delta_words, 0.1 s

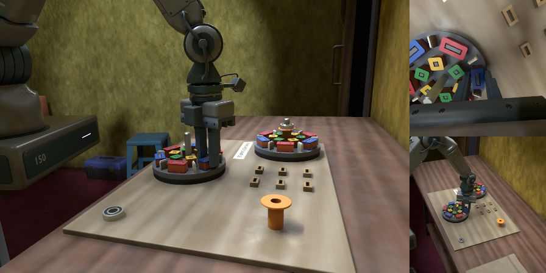R -2 192 569, -1 100 0, 67 1 -74, 24. Camera 1042, -1 25 97, 100 5 0

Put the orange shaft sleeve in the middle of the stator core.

R up 3 tipaway 0
